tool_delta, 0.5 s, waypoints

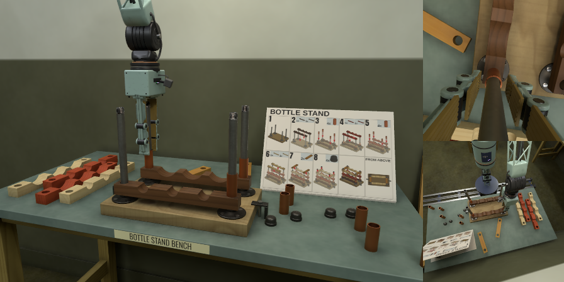R -204 252 1019, 0 100 0, -29 0 -96, 43. Base. Camera 412, 0 23 97, 100 0 0

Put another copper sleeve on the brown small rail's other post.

R510499336500500500500 B500500500
